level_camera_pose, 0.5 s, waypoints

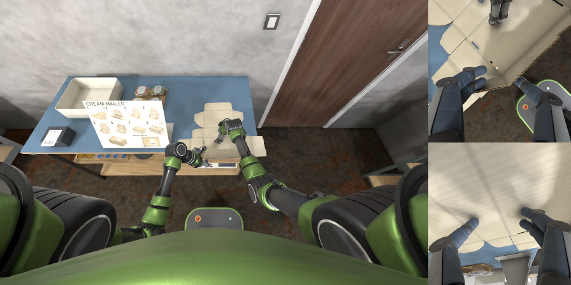R 27 874 519, -37 93 2, -17 -5 -98, 71, tips 0 -45 145, 12 44 147, -12 42 147. L -67 830 352, 23 85 48, 68 21 -70, 45, tips 0 32 146, 12 -30 147, -12 -30 147. Base. Head 0 62. Camera 1696, 0 88 47, 100 0 0
R507719380463593502483495402071t500500500i500500500m500500500 L483707338523585548568521430045t500500500i500500500m500500500 B500500500 E500500

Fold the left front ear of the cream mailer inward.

R507722379463593500482492402073t500496501i500495500 L480708335523585548590500457044m500500501
